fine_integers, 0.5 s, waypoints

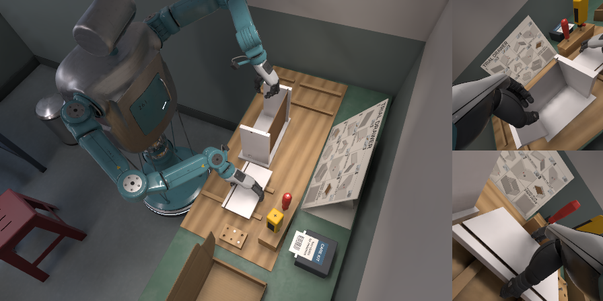R 611 -126 64, 5 -8 -100, 100 3 5, 96, tips 22 -15 122, 22 111 120, 3 110 122. L 548 185 282, -20 -2 -98, -98 5 20, 20, tips 16 -29 124, 22 -64 125, 4 -64 125. Base. Camera 866 -537 1172, -32 42 -85, 89 45 -11
61053,-12557,6439,21214,21828,-334,9600,2222,-1533,12152,2176,11148,12035,277,10968,12244,54785,18537,28158,20520,-21544,-1928,2016,1552,-2888,12405,2163,-6371,12511,407,-6435,12472,0,0,0

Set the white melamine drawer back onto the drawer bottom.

60841,-12599,8057,21197,21774,-328,9526,1936,1647,12503,2184,8646,12508,378,8540,12341,54618,18411,29097,20006,-21171,-1992,2758,1552,-2338,12405,2063,-7021,12511,407,-7035,12472,32,-10,-1
